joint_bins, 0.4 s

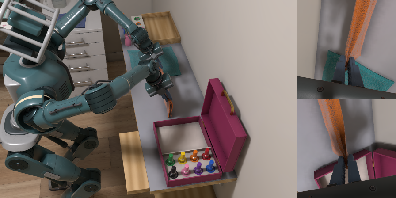R joints 126 24 -125 93 -81 58 -27, 570 -117 924, 45 0 -89, 89 0 45, 8. L joints 127 21 -126 91 -79 58 -27, 574 106 923, 44 0 -90, -90 0 -44, 7. Torso joints 250. Base. Camera 319 -1088 1910, 12 70 -70, 99 -17 -1

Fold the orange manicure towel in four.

129 139 126 170 74 121 181 15 128 142 129 172 70 120 184 14 127 128 128 128
